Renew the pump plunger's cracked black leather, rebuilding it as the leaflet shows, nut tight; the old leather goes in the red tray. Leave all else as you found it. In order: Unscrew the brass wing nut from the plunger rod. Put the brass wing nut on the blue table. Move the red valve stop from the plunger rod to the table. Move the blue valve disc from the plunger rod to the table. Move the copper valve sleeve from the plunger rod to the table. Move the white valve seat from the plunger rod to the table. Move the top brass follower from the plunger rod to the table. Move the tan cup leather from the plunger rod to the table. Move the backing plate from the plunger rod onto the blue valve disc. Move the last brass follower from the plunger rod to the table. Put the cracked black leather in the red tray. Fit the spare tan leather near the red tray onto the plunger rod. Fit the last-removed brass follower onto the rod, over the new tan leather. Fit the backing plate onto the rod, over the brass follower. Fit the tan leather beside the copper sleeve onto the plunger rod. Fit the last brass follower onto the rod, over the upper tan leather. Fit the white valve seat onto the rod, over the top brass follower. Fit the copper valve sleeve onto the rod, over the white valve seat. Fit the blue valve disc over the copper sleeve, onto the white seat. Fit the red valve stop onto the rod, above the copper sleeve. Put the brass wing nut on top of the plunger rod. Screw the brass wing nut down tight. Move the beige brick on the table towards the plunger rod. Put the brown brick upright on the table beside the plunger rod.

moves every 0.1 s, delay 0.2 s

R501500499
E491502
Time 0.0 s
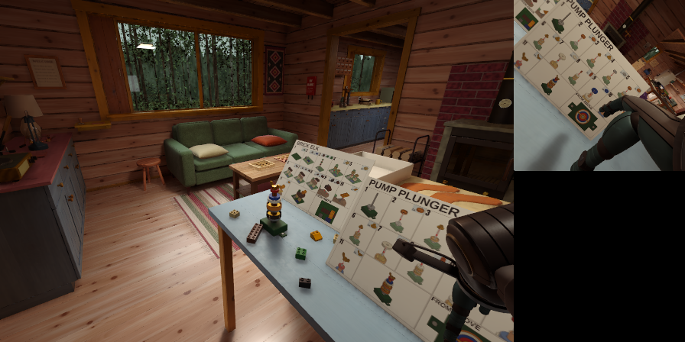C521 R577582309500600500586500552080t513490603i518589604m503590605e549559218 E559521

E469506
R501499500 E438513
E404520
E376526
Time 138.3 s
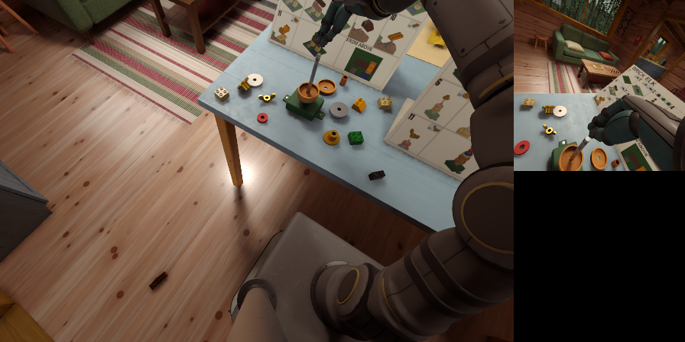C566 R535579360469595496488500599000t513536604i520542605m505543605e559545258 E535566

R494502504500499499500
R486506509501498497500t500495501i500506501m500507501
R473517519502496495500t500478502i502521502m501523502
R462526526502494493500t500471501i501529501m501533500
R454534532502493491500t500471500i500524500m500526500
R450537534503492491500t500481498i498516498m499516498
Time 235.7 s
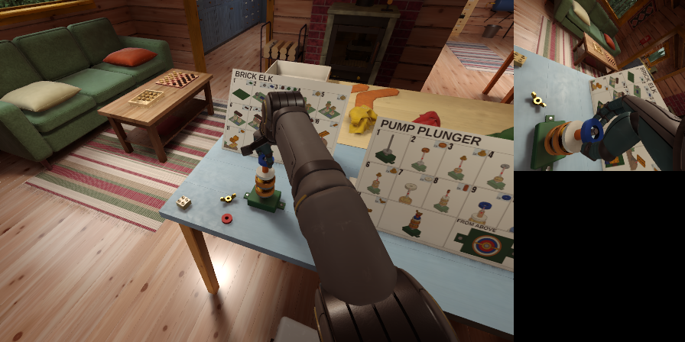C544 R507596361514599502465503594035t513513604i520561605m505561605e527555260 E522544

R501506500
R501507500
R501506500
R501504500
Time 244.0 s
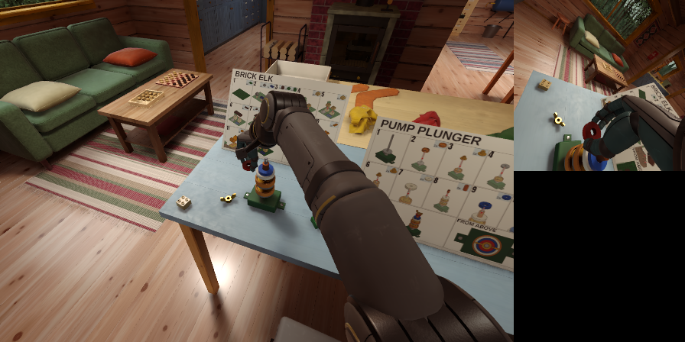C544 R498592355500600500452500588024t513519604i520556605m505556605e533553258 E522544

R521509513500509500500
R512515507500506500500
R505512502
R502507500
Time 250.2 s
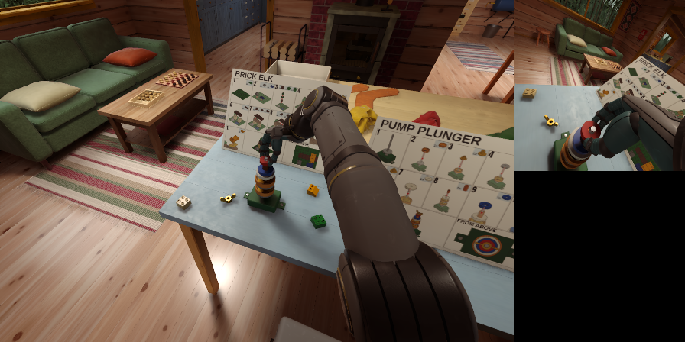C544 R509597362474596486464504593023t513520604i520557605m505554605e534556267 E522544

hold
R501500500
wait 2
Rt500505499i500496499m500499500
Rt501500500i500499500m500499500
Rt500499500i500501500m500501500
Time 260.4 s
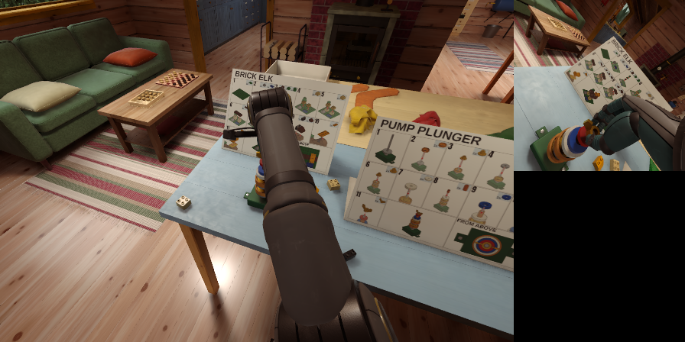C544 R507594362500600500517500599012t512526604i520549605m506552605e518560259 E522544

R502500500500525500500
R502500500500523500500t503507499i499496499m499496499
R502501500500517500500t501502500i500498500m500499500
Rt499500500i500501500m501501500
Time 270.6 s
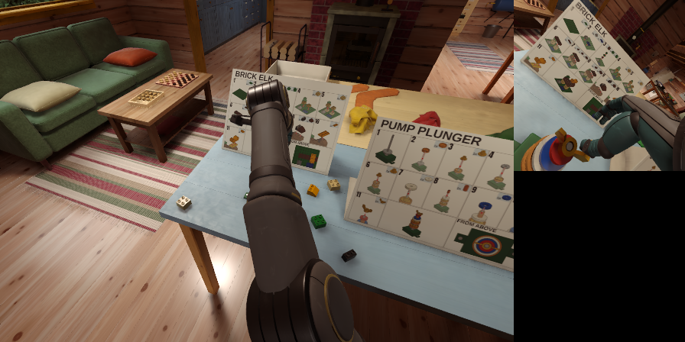C544 R517594366500600500548500588039t515516605i520568605m505568605e514566267 E522544

R478501495t498495500
R477500503500499500500t500494500
R480500510t501494500
R486500515t502495500
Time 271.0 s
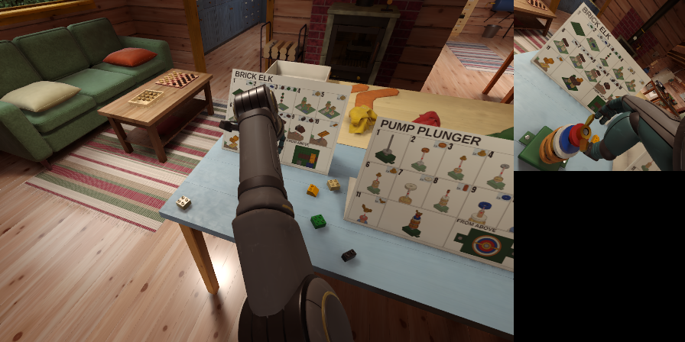C544 R510595362500600500548500588041t509514604i520568605m505568605e512565262 E522544

R493500517t504496500
R498500515t505498500
R501500512t506500500
R503499509t507502500
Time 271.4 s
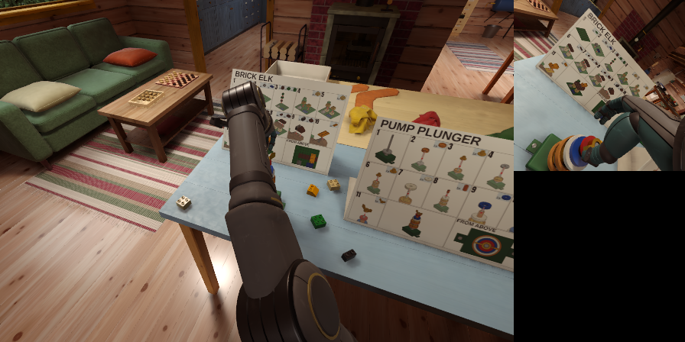C544 R506595367500600500547500588048t508507604i520568605m505568605e511568267 E522544

Rt508505501
R502499502t509507501
Rt508509501
Rt509510500
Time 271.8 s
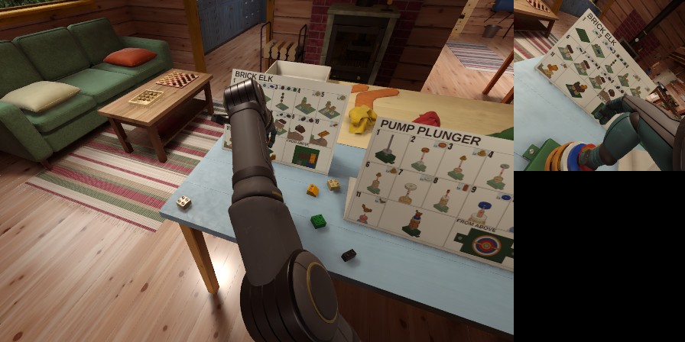C544 R506595369500600500547500588052t509503604i520568605m505568605e512570271 E522544

Rt508511500
Rt508512500
hold
Rt507512499
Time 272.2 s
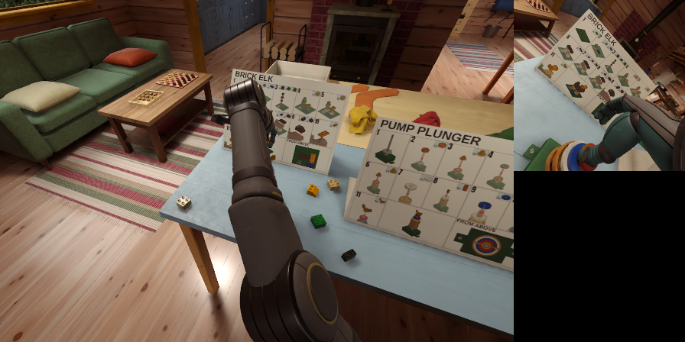C544 R506595369500600500547500588049t512506604i520568605m505568605e512569271 E522544

Rt507512499
R502500501t507512499
R503499494t507512499
R503495488
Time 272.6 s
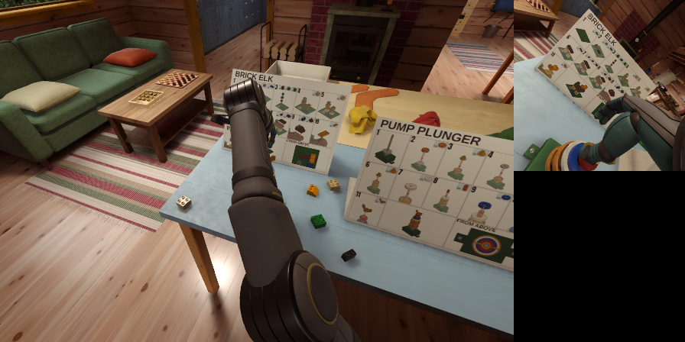C544 R506595369500600500547500588047t513509604i520568605m505568605e512569271 E522544

R503483488t506511499
R501470491501500502500t503505500i500502500m500502500
R492463488503500504500t500501500
R482465482504500507500t497495501i500502500m500502500e502493489
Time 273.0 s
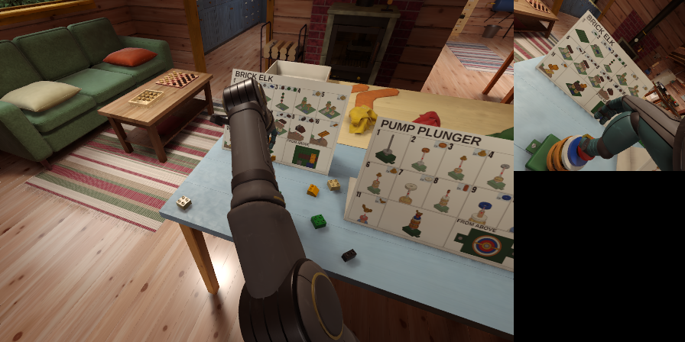C544 R506592365500600500547500588038t519517604i520568605m505568605e512568267 E522544

R478474480504500507500t495491500
R482483483503500506500t495491500
R489491490t496494500
hold
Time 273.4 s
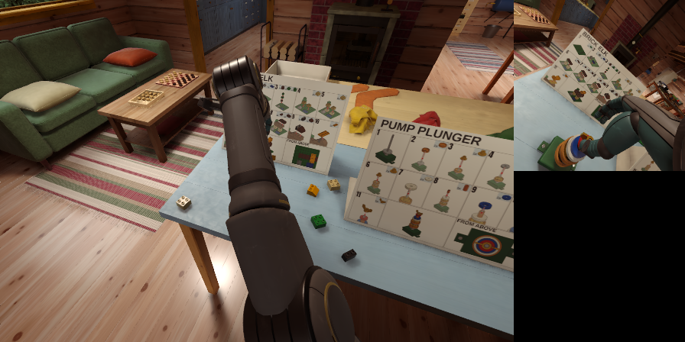C544 R500581360492600505547499588046t515511604i520570605m505570605e513565263 E522544

hold
R501500500
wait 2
R493503500501501501500
R483508500501501503500
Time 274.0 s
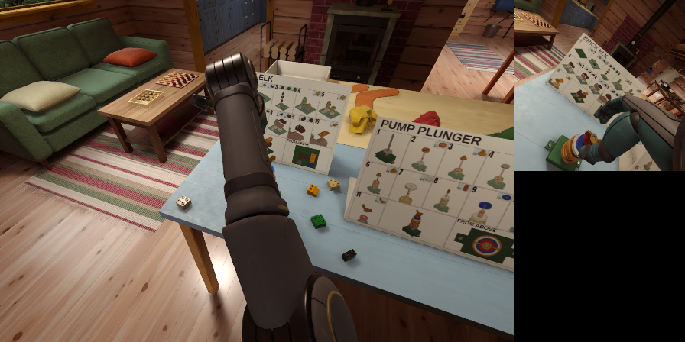C544 R498580358491599505547500588049t513508604i520570605m505570605e513564262 E522544

R466516500502501505500
R453523499503502506500
R444528499504502507500
R441530499505502508500
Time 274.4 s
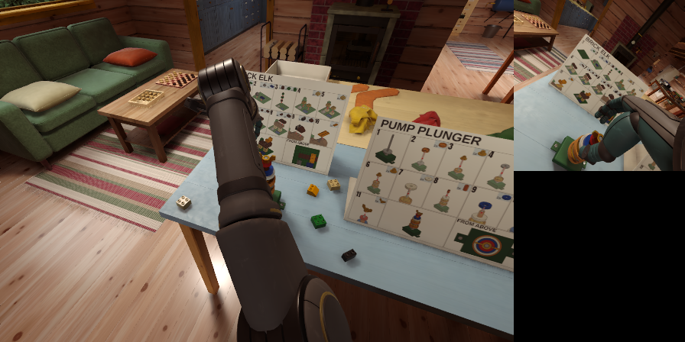C544 R493582358488599506548500588049t513508604i520570605m505570605e511565262 E522544

R440531499505502508500
R440532499505502508500
R442535499505502508500
R445539499505502508500
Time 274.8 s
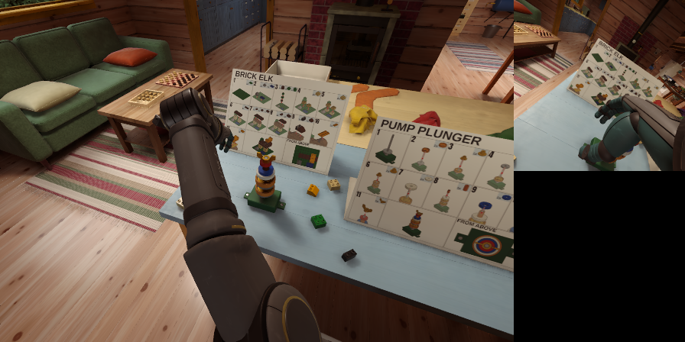C544 R471593358480597512550499586049t513508604i520570605m505570605e503573262 E522544

R452546499504502509500
R460552499504502509500e480527493
R473556499504502508500
R483555499504502507500
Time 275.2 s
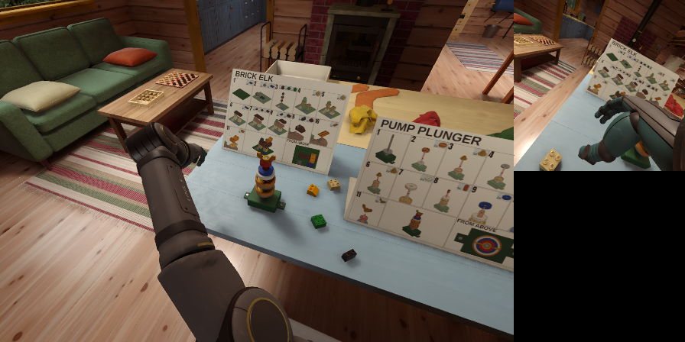C544 R455604358473595517552499585049t513508604i520570605m505570605e499579262 E522544

R492544500503502505500
R497532500502501503500
R500517500
R501508500501500501500
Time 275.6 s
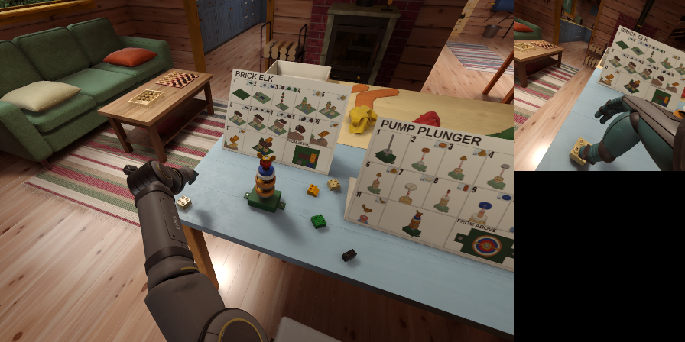C544 R447622358466591522554500584049t513508604i520570605m505570605e493587258 E522544

hold
R501500500
hold
hold
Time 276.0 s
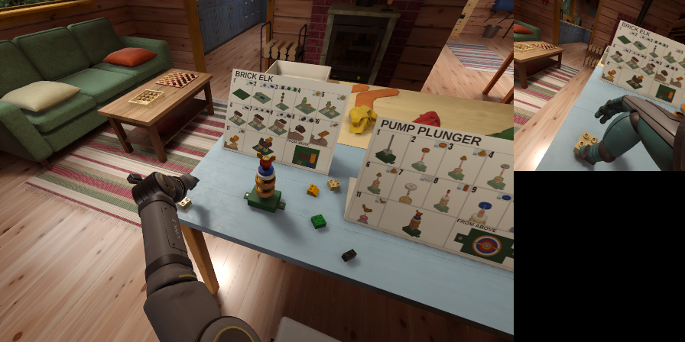C544 R446627358464591523554500584049t513508604i520570605m505570605e492588257 E522544

R500505500
R499511499500499500500
R499517499
R500519499
R501519500
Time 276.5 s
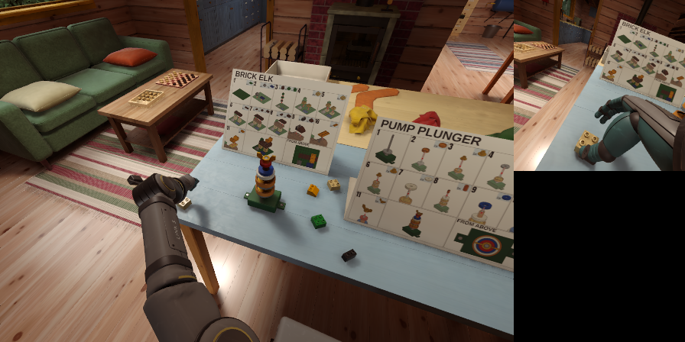C544 R446629357464591523554500584049t513508604i520570605m505570605e492589256 E522544

R501517500
R501513500
R501508500
hold
